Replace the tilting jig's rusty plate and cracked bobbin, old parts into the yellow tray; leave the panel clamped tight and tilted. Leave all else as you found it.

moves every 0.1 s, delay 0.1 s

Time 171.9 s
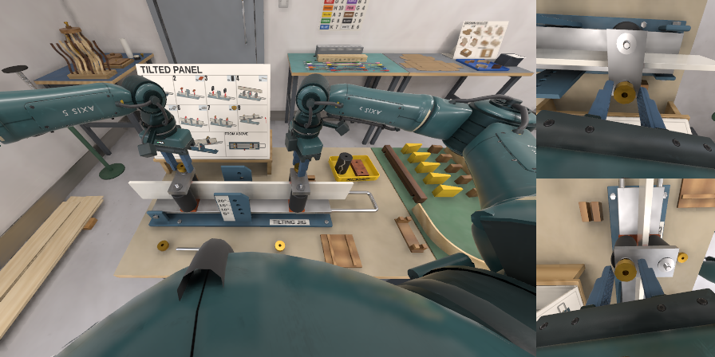C548 R522592345500600500542500409037e593541320 L438593345500600500400500497037e395524284 E485549

R500500500500441500500 L500500500500441499500
R500500500501440500500 L500500500500440500500
R500500500501440500500 L501500500500440500500
R500500500500440499500 L500500500500440500500
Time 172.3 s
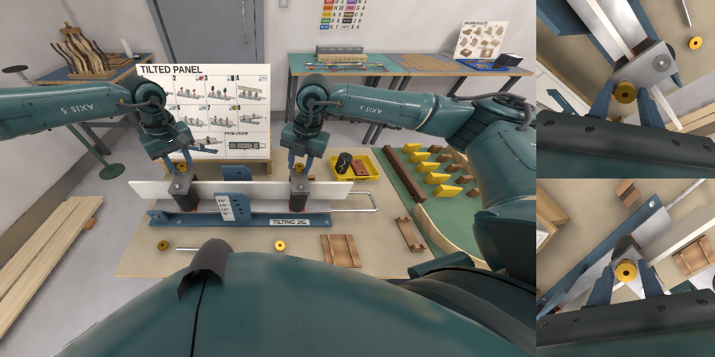C548 R522592345500600500597500476037e594540320 L438593345500600500440500420037e396522285 E485549

R500500500500441499500 L500500500500441500500e502491499
R500500500500441499500 L500500500500441499500
R500500500501445500481 L500500500500445499482
R500500500500465500500 L500500500500465500500
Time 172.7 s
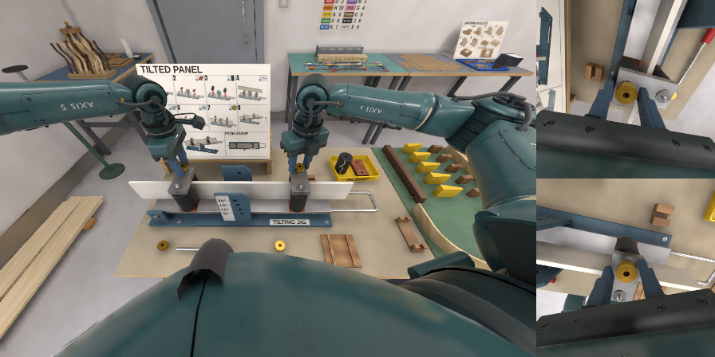C548 R522592345500600500580500560037e593540320 L438593345500600500524500403037e396519285 E485549

L500500500
R499500500500498500500
hold
hold
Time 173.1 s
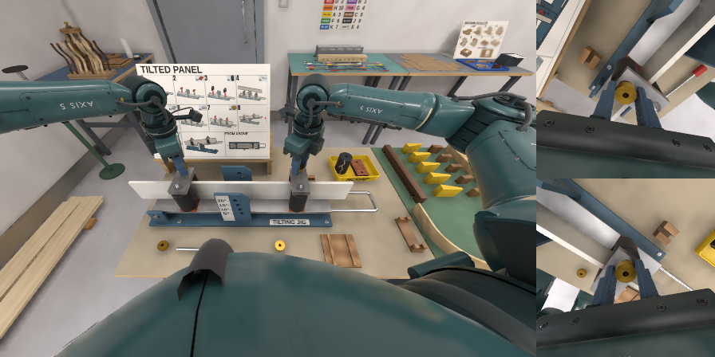C548 R523592345500600500566500575029e593540320 L438593345500600500543500410029e397519285 E485549

R499500500500525500500e501497500 L500500501500525500500
R499500500500550500500 L500500501500550500500
R499500500500559501500 L500500501500559500500
R499500500500560501500 L500500501500560500500
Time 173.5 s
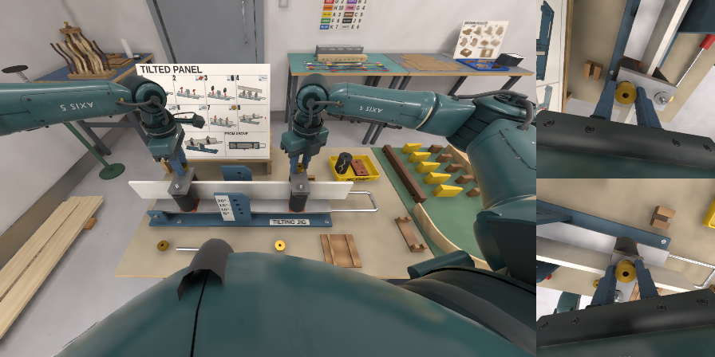C548 R523592345500600500596500527029e593539320 L438593345500600500487500401029e396521285 E485549

R499500500499561501500 L500500501500561501500
R499500500500560501500 L500500500500561501500
R499500500500560501500e500499500 L500500500500560500500
R499500500500560501500 L500500500500559500500
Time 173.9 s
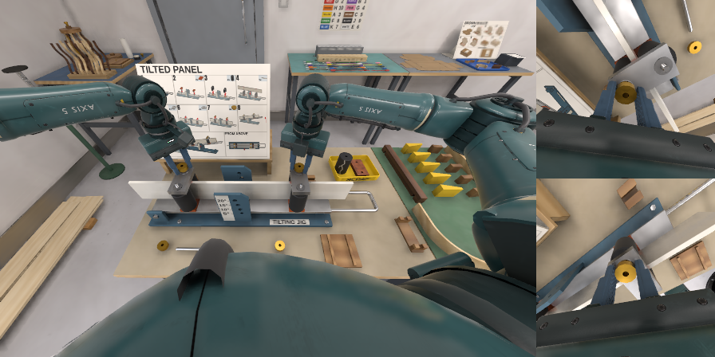C548 R523592345501600500581499442029e593540320 L438593345500600500414500449029e395524284 E485549

R499500500500561501500 L499500500500560501500e500501500
R499500500500560502500 L499500500500559501500
R499500500500561501500 L499500500500560501500
R499500500500560501500 L499500500500560501500
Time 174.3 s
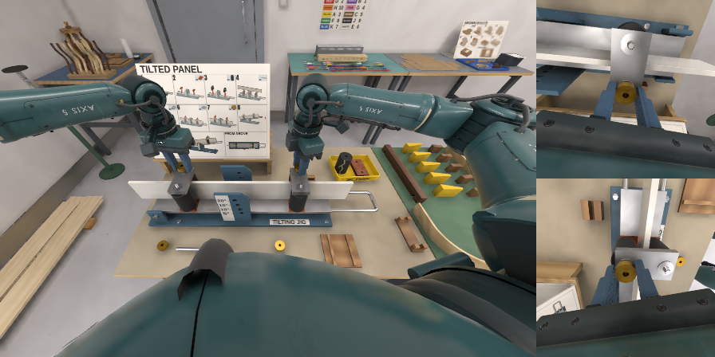C548 R523592345500600499503499400029e593541320 L438593345501600500407501536029e395525284 E485549

R499500500500559501500e499500500 L499500500500559501500
R499500500500559501500 L499500500501559501500
R499500500500560501500 L499500500501560501500
R499500501500560501500 L499500500501560501500
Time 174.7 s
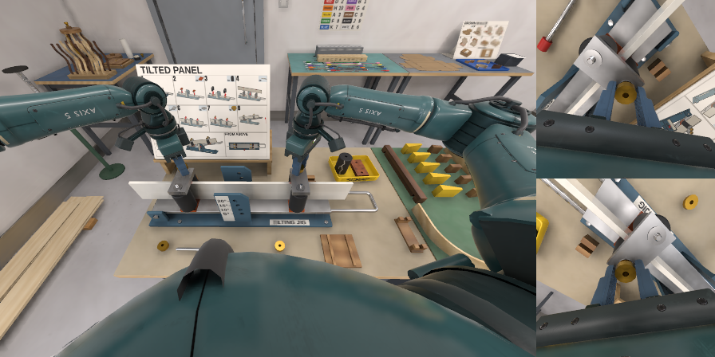C548 R523592345500600500425500434029e593542320 L438593345501600500469501595029e394527284 E485549

R499500501500560501500 L498500500501560501500
R499500501500559501500e501498500 L498500501501559501500
R499500501500560501500 L498500501501560501500e500499500
R499500501500559501500 L498500501501559501500
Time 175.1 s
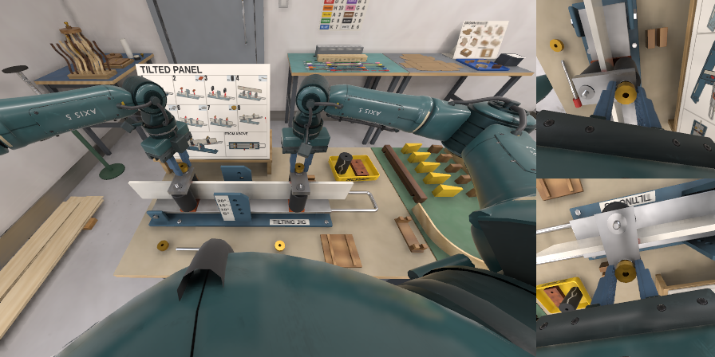C548 R523592345501600500402501518029e593541320 L438593345500600500556500583029e394528284 E485549

R499500501500559501500 L498500501501559501500
R499500501500560501500 L498500501500559501500
R499500501500561501500 L499500501500560501500
R499500501500555501510 L499500501500555501510
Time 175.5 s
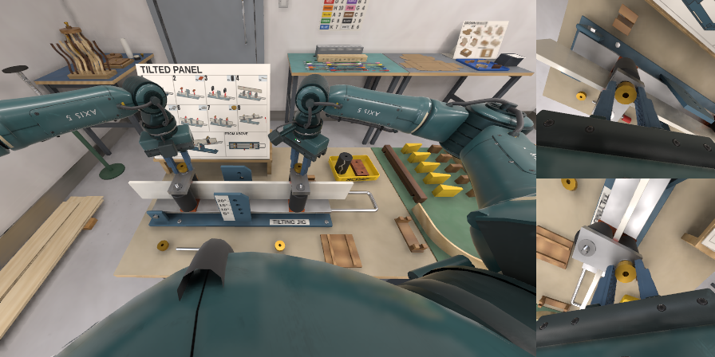C548 R523592345501600499453501588028e593543320 L438593345500600500600500509029e394529284 E485549

R499500501501535501508 L499500501500535501508
L500500500500513500500
hold
R501500499500496500500 L500500500500496500500
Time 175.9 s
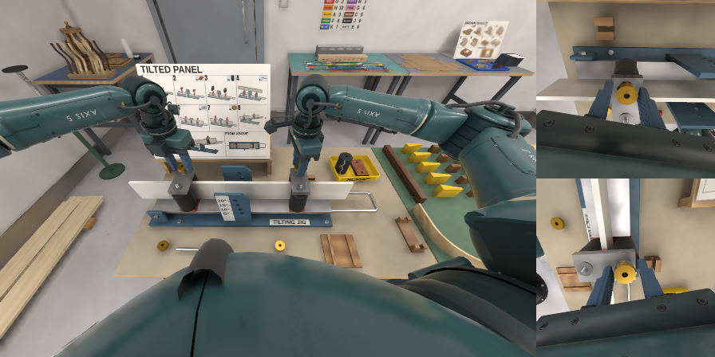C548 R522592345500600500482500598036e593543320 L438593345500600500597500478037e394529284 E485549

R501500499500475500500 L500500500500475500500
R500500500500452500500 L500500500500453500500e500495499
R500500500500443500500 L500500500500443500500
R500500500500441499500e499495501 L500500500500441500500
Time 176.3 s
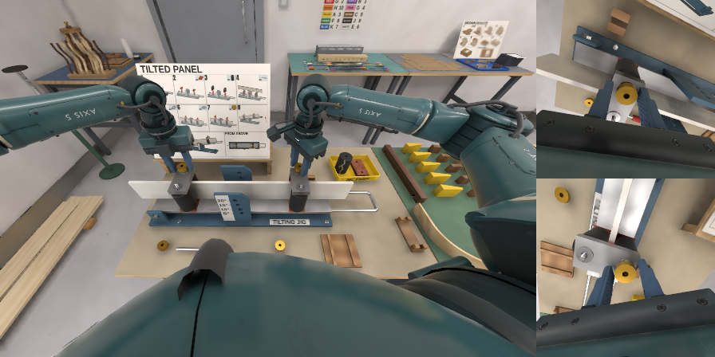C548 R522592345500600500430500572037e593543320 L438592345500600500593500535037e394528284 E485549

R500500500501441499500 L500500500500440499500
R500500500501441500500 L500500500501440499500
R500500500500440500500 L500500500500440500500
R500500500500440499500 L500500500500441500500
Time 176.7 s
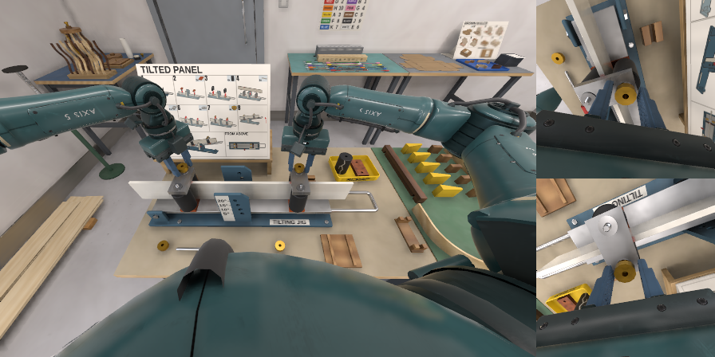C548 R523592345500600500400500491037e593542320 L438593345500600500530500595037e394527284 E485549

R500500500500440499500 L500500500500441500500
R500500500500441500500 L500500500500440499500e501494500
R500500500500440500500e501496500 L501500500501440499500
R500500500501440500500 L500500500500440500500
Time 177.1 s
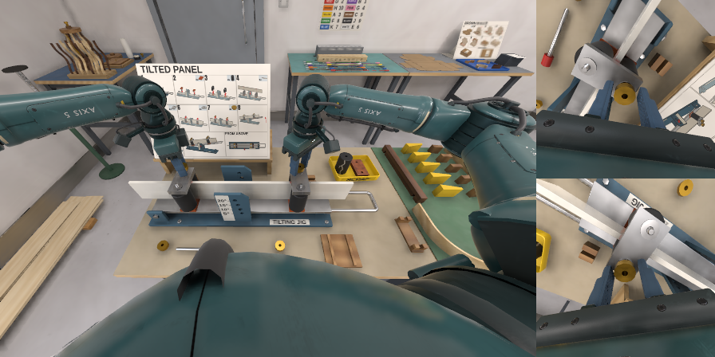C548 R522592345500600500446500416037e593541320 L438593345500600500444500583037e395525284 E485549

R500500500501441500500 L500500500500441500500
R500500500500441500500 L500500500500441500500
R500500500500441499500 L500500500500441499500
R500500500501441499500 L500499500500441499500
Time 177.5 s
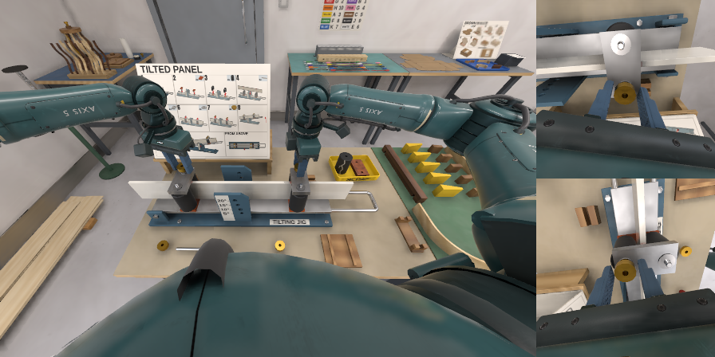C548 R522592345500600500531500405037e593541320 L438593345500600500400500509037e395524284 E485549

R500500500501441500500e500496500 L500499500500441500500
R500500500500440500500 L501500500500441500500
R500500500500441499500 L500501500500441500500e502493500
R500500500500440499500 L500501500500440500500
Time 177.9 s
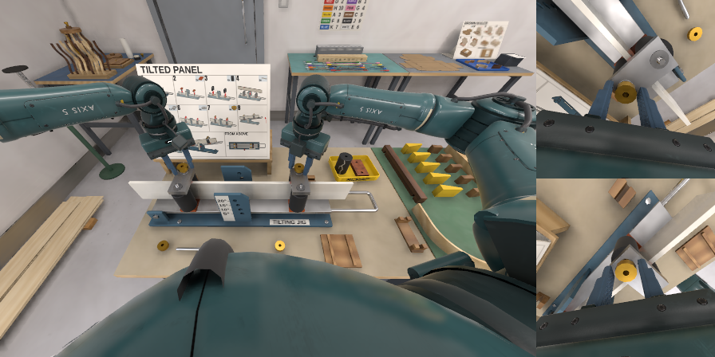C548 R522592345500600500594500465037e593540320 L438593345500600500431500428037e395523285 E485549

R500500500500440500500 L500499500500440500500
R500500500500440500500 L500499500500440499500
R500500500500441499500 L500500500500440499500
R500500500501444499482e501495500 L500500500500444500481
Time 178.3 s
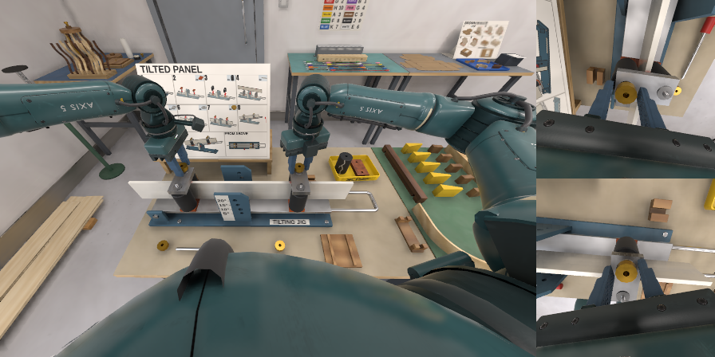C548 R522592345500600500586500551037e593540320 L438593345500600500513500401037e396521284 E485549

R500500500500465500500 L500500500500465500500
R500499500500488500500
hold
R499500500500504500500 L500500501500504500500
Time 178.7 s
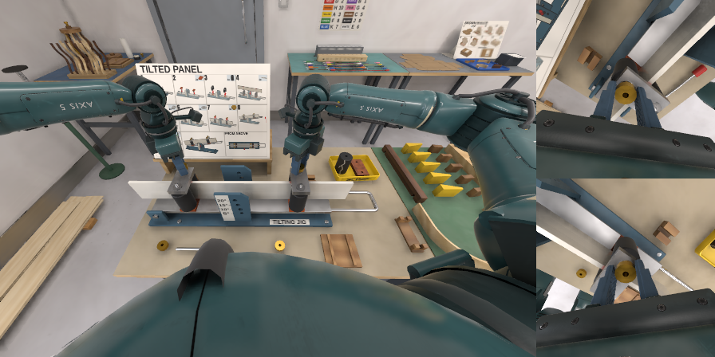C548 R523592345500600500566500575029e593538320 L438593345500600500543500410029e396520284 E485549

R500500500500525500500 L500500501500525500500
R500500500500548501500 L500500501500547500500
R499500500500558501500 L500500501500558500500e499503500
R499500500499559501500 L500500501500560500500
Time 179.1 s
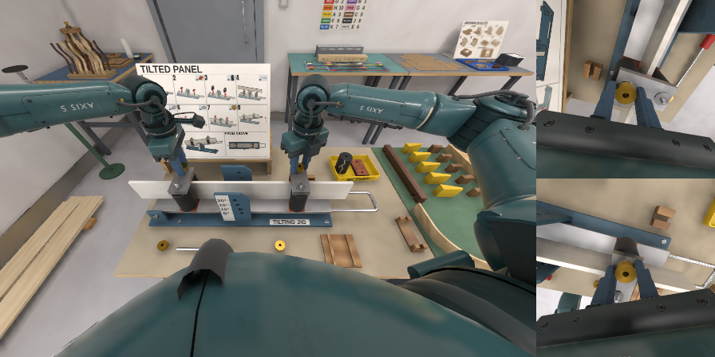C548 R523592345501600500597499526029e593539320 L438593345500600500486500401029e396521285 E485549

R499500500499559501500 L500500501500560501500
R499500500500559501500 L500500500500559501500
R499500500500559501500 L499500500500560500500
R499500500500559501500 L499500500500560500500
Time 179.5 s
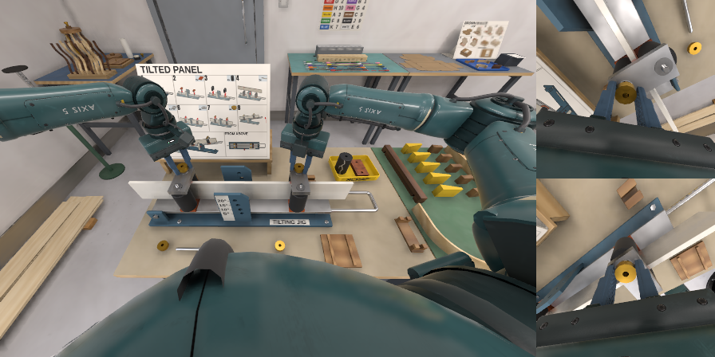C548 R523592345501600500581499441029e593540320 L438593345500600500414500449029e395524284 E485549

R499500500500559501500e500499500 L499500500500559501500
R499500500500559501500 L499500500500559501500
R499500500500559501500 L499500500500559501500e500500500
R499500500501560501500 L499500500500560501500
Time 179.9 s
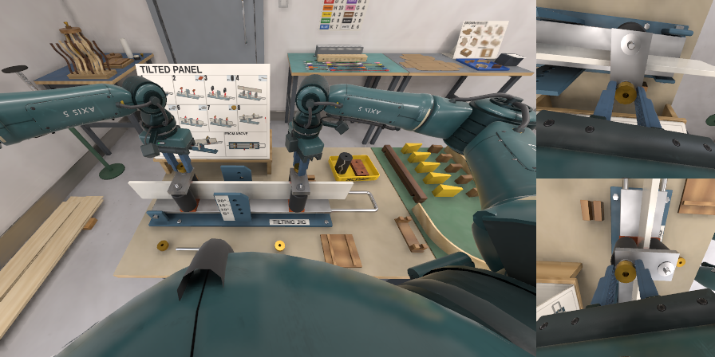C548 R523592345501600499505499400028e593541320 L438593345500600500406500535029e395525284 E485549

R498500500501560501500 L499500500500560501500
R498500500500560501500 L499500500500560501500
R498500500500560501500 L499500500500559501500
R499500501501555501500e500498500 L499500501501555501500
